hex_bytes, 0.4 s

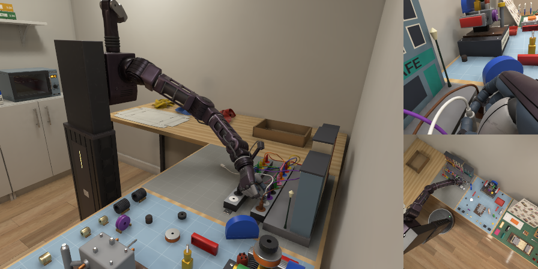R 214 443 646, 67 64 -38, -48 -2 -88, 1, tips 17 30 90, 15 50 91, 5 38 52, -9 36 47, -18 35 43. Base. Camera 490, 1 35 94, 100 -3 0

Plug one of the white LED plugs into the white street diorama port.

7D57F181E8057AA801FFF800800800800800800800800800800800800800800800800800800
